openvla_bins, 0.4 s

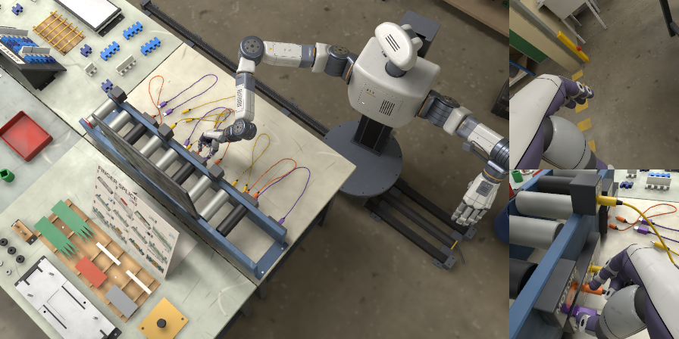R -198 -68 1937, -38 72 58, -73 -62 28, 18, tips 15 24 124, 16 70 126, 6 43 74, -10 40 66, -21 40 59. L 651 106 1515, 3 38 93, 52 -80 31, 96, tips 15 12 123, 21 -106 124, 4 -106 125, -13 -107 122, -28 -104 102. Base. Camera 1880, -3 -38 -93

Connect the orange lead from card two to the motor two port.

139 120 125 128 131 135 49 128 128 128 128 128 128 128 128 128 128 128 128 128 128 128 128 128 128 128 128 128 255 128 128 128 128 128 128 128 128 128 128 128 128 128 128 128 128 128 128
